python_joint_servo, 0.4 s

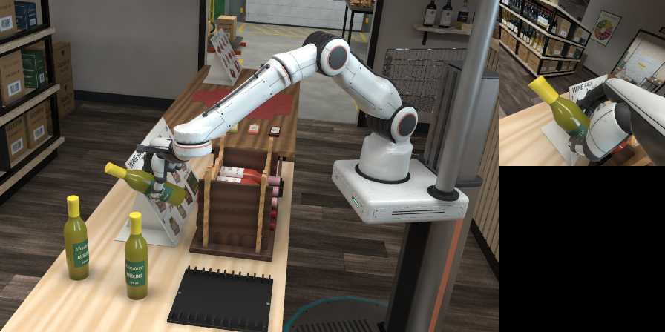R joints -20 47 75 -82 87 106, 770 37 232, 22 -23 -95, 10 -96 26, 51, tips 21 29 176, 34 101 178, 9 101 178, -14 61 79, -31 59 72. Torso joints 584. Base. Camera 796 1380 897, -20 -89 -41, -98 19 6
arm.servo_j([-0.344, 0.825, 1.302, -1.433, 1.523, 1.853])
arm.gripper.move(0.051)
arm.move_thumb(0.021, 0.029, 0.176)
arm.move_index(0.034, 0.101, 0.178)
arm.move_middle(0.009, 0.101, 0.178)
arm.move_ring(-0.014, 0.061, 0.079)
arm.move_little(-0.031, 0.059, 0.072)
torso.move(0.584)
base.move(0.000, 0.000, 0.000)

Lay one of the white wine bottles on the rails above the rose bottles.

arm.servo_j([-0.255, 0.667, 1.388, -1.282, 1.342, 1.356])
arm.gripper.move(0.036)
arm.move_thumb(0.026, 0.070, 0.164)
arm.move_index(0.031, 0.079, 0.172)
arm.move_middle(0.008, 0.081, 0.171)
